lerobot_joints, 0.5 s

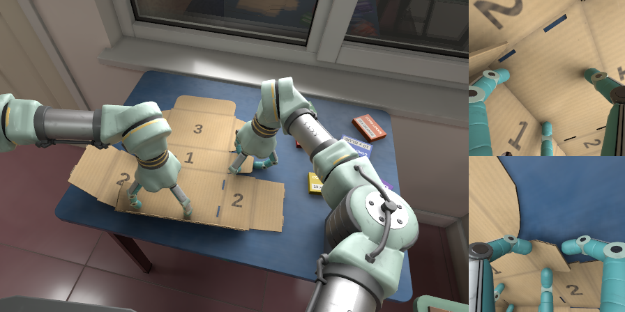R joints 80 33 -83 65 -116 96 -26, 613 -211 9, 1 24 -97, -89 -45 -12, 46, tips 0 -31 133, 27 16 133, -26 15 132. L joints 90 6 -101 83 -117 95 45, 497 -37 16, -1 0 -100, 100 -6 -1, 119, tips 0 68 147, 58 -34 146, -58 -34 147. Torso joints 203. Base. Camera 194 -214 620, 58 4 -81, 10 -99 2
{"right_j1.pos": 79.9, "right_j2.pos": 32.7, "right_j3.pos": -83.2, "right_j4.pos": 65.1, "right_j5.pos": -115.6, "right_j6.pos": 95.9, "right_j7.pos": -25.7, "right_grip.pos": 32, "right_thumb_x.pos": 0.0, "right_thumb_y.pos": -31.1, "right_thumb_z.pos": 132.8, "right_index_x.pos": 26.9, "right_index_y.pos": 15.6, "right_index_z.pos": 132.7, "right_middle_x.pos": -26.2, "right_middle_y.pos": 15.1, "right_middle_z.pos": 132.4, "left_j1.pos": 90.2, "left_j2.pos": 5.8, "left_j3.pos": -100.7, "left_j4.pos": 83.1, "left_j5.pos": -116.9, "left_j6.pos": 95.0, "left_j7.pos": 45.3, "left_grip.pos": 84, "left_thumb_x.pos": 0.0, "left_thumb_y.pos": 67.7, "left_thumb_z.pos": 146.5, "left_index_x.pos": 58.4, "left_index_y.pos": -34.0, "left_index_z.pos": 146.3, "left_middle_x.pos": -58.1, "left_middle_y.pos": -33.7, "left_middle_z.pos": 146.6, "t1.pos": 202.9, "forward.pos": 0.0, "left.pos": 0.0, "turn_left.pos": 0.0}

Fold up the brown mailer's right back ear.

{"right_j1.pos": 82.9, "right_j2.pos": 28.2, "right_j3.pos": -83.4, "right_j4.pos": 66.3, "right_j5.pos": -117.3, "right_j6.pos": 98.0, "right_j7.pos": -17.5, "right_grip.pos": 32, "right_thumb_x.pos": 0.0, "right_thumb_y.pos": -31.0, "right_thumb_z.pos": 133.6, "right_index_x.pos": 27.1, "right_index_y.pos": 15.9, "right_index_z.pos": 132.9, "right_middle_x.pos": -26.0, "right_middle_y.pos": 15.6, "right_middle_z.pos": 132.5, "left_j1.pos": 88.7, "left_j2.pos": 5.6, "left_j3.pos": -101.6, "left_j4.pos": 83.2, "left_j5.pos": -118.3, "left_j6.pos": 93.7, "left_j7.pos": 46.6, "left_grip.pos": 73, "left_thumb_x.pos": 0.0, "left_thumb_y.pos": 64.2, "left_thumb_z.pos": 147.4, "left_index_x.pos": 55.3, "left_index_y.pos": -31.0, "left_index_z.pos": 147.7, "left_middle_x.pos": -61.7, "left_middle_y.pos": -29.1, "left_middle_z.pos": 147.3, "t1.pos": 202.3, "forward.pos": 0.0, "left.pos": 0.1, "turn_left.pos": 0.0}
